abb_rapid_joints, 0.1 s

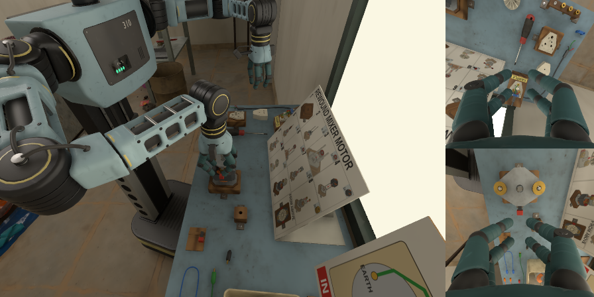R joints 70 42 -80 108 -105 91 -129, 439 -136 173, 0 1 -100, 97 24 0, 19, tips 18 -17 131, 19 18 131, -19 17 131, -19 -17 131. L joints 84 56 -81 107 88 -94 -6, 463 229 250, 0 0 -100, -55 84 0, 24, tips 19 20 131, 19 -20 131, -19 -20 131, -19 21 131. Torso joints 778. Base. Camera 611 -478 619, -29 65 -70, 94 34 -7
T_ROB_R: MoveAbsJ [70.5,42.4,-80.3,108.2,-104.7,90.6,-129.4], vmax, fine, tool0;
T_ROB_R: g_MoveTo 19.0;
T_ROB_R: Set_thumb [18.4,-17.5,131.4];
T_ROB_R: Set_index [18.6,17.7,130.6];
T_ROB_R: Set_middle [-18.6,17.2,130.9];
T_ROB_R: Set_ring [-18.6,-17.4,130.8];
T_ROB_L: MoveAbsJ [83.7,55.7,-81.4,106.9,87.7,-94.0,-6.0], vmax, fine, tool0;
T_ROB_L: g_MoveTo 24.4;
T_ROB_L: Set_thumb [18.5,20.5,131.3];
T_ROB_L: Set_index [18.6,-20.1,130.7];
T_ROB_L: Set_middle [-18.6,-20.5,130.6];
T_ROB_L: Set_ring [-18.6,20.6,130.8];
Set_torso [777.8];
Set_base [0.0,0.0,0.0];

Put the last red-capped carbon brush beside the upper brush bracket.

T_ROB_R: MoveAbsJ [69.8,43.8,-80.5,108.6,-105.1,89.8,-130.3], vmax, fine, tool0;
T_ROB_R: g_MoveTo 18.9;
T_ROB_R: Set_thumb [18.4,-16.5,130.4];
T_ROB_R: Set_index [18.6,17.8,130.6];
T_ROB_R: Set_middle [-18.6,16.7,130.8];
T_ROB_R: Set_ring [-18.6,-17.0,130.8];
T_ROB_L: g_MoveTo 24.2;
T_ROB_L: Set_thumb [18.5,20.3,131.2];
T_ROB_L: Set_index [18.6,-20.3,131.1];
T_ROB_L: Set_middle [-18.6,-20.4,130.7];
T_ROB_L: Set_ring [-18.6,20.8,130.8];
